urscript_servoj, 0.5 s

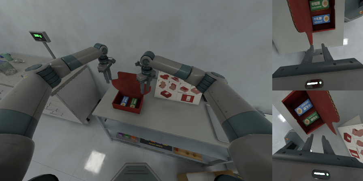R joints 77 21 -75 93 78 -101 35, 628 -65 220, 1 0 -100, 57 -82 1, 38. L joints 84 29 -82 67 83 -92 -66, 751 234 223, 0 0 -100, -97 25 0, 36. Torso joints 790. Base. Head 0 45. Camera 139 1 717, 70 0 -71, 0 -100 0
servoj([1.3522, 0.3688, -1.3102, 1.6250, 1.3601, -1.7563, 0.6031]) # right
rq_move(178) # right
servoj([1.4746, 0.4991, -1.4359, 1.1734, 1.4565, -1.6137, -1.1536]) # left
rq_move(184) # left
set_torso([0.790])
set_base([0.000, 0.000, 0.0000])
set_head([0.0016, 0.7862])

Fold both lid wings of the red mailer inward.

servoj([1.4308, 0.3842, -1.3320, 1.4055, 1.4053, -1.7257, -0.3165]) # right
rq_move(184) # right
servoj([1.5080, 0.4151, -1.4284, 1.0447, 1.4580, -1.6350, -1.1983]) # left
set_base([0.000, 0.000, -0.0003])
set_head([0.0040, 0.7861])
